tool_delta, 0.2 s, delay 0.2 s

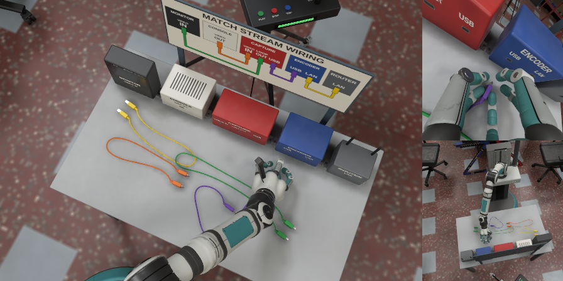R 201 1371 331, 32 66 68, 76 25 -60, 32, tips 0 -24 147, 22 -7 146, 14 19 147, -15 20 146, -25 -6 145. Base. Camera 1403, 0 95 30, 100 0 0

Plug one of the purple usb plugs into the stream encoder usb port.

R488504490502493495501t500500500i501500500m500500500r501500501l502498501 B500500500
